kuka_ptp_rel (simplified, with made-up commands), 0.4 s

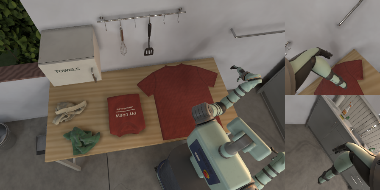R joints 23 3 -9 109 34 -113 52, 486 -150 979, 0 0 -100, 100 0 0, 81, tips 13 -10 103, 18 89 104, 3 90 105. L joints 43 11 19 99 2 -143 97, 479 450 1132, 2 26 -97, -8 -96 -26, 81, tips 13 10 103, 18 -89 104, 3 -90 105. Torso joints 356. Base. Camera -452 -32 2335, 18 43 -89, 92 -38 0

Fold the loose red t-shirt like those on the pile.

R: PTP_REL {A1 1.80, A2 8.50, A3 -6.25, A4 1.68, A5 6.24, A6 -0.60, A7 9.42}
L: PTP_REL {A1 3.12, A2 -6.97, A3 7.56, A4 2.05, A5 -16.16, A6 12.04, A7 -13.74}
SET_torso({t1 -35.0})
